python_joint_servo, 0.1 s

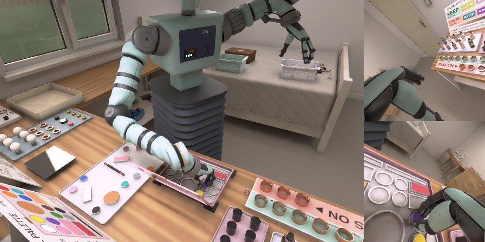R joints 23 40 -29 83 -123 77 94, 434 -224 27, 1 0 -100, 20 98 0, 12, tips 13 27 104, 20 51 105, 5 52 105. L joints 113 79 -88 131 -127 86 -124, 418 177 411, 0 0 -100, -100 0 0, 81, tips 13 10 103, 18 -89 104, 3 -90 105. Torso joints 325. Base. Camera 863 -554 642, -73 43 -53, 53 85 -4
right.servo_j([0.406, 0.707, -0.502, 1.452, -2.153, 1.337, 1.642])
right.gripper.move(0.012)
right.move_thumb(0.013, 0.027, 0.104)
right.move_index(0.020, 0.051, 0.105)
right.move_middle(0.005, 0.052, 0.105)
left.servo_j([1.964, 1.377, -1.544, 2.294, -2.215, 1.496, -2.166])
left.gripper.move(0.081)
left.move_thumb(0.013, 0.010, 0.103)
left.move_index(0.018, -0.089, 0.104)
left.move_middle(0.003, -0.090, 0.105)
torso.move(0.325)
base.move(0.000, 0.000, 0.000)

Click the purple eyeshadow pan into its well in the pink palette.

right.servo_j([0.378, 0.737, -0.487, 1.505, -2.156, 1.341, 1.671])
right.gripper.move(0.032)
right.move_thumb(0.013, 0.015, 0.105)
right.move_index(0.020, 0.066, 0.105)
right.move_middle(0.005, 0.065, 0.105)
left.servo_j([1.966, 1.378, -1.543, 2.296, -2.214, 1.498, -2.166])
